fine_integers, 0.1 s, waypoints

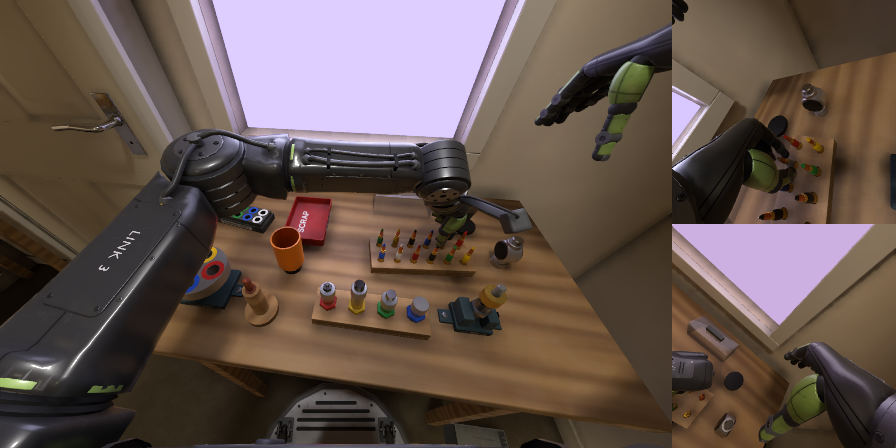R 440 -360 264, 0 0 -100, 100 0 0, 96, tips 15 -12 123, 21 106 124, 4 106 125, -13 107 122, -28 104 102. L 411 -233 52, -1 0 -100, -61 79 0, 6, tips 15 -32 125, 16 -62 126, 6 -44 74, -10 -40 66, -21 -39 59. Camera 102 -3 413, 70 0 -72, 0 -100 0
43982,-35981,26368,-22200,-22192,18,9600,1495,-1202,12307,2111,10563,12424,395,10632,12533,-1255,10666,12163,-2815,10435,10223,41072,-23327,5163,10176,-29638,25,593,1512,-3202,12485,1556,-6211,12568,644,-4379,7440,-1004,-4003,6580,-2147,-3900,5943

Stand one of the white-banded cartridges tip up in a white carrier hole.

43977,-36067,26303,-22210,-22200,19,9600,1492,-1201,12307,2112,10562,12425,393,10631,12533,-1256,10666,12164,-2816,10434,10224,41090,-23313,4970,10180,-29634,22,0,1512,-3802,12485,1656,-5611,12568,640,-4371,7476,-1013,-3994,6565,-2120,-3900,5953
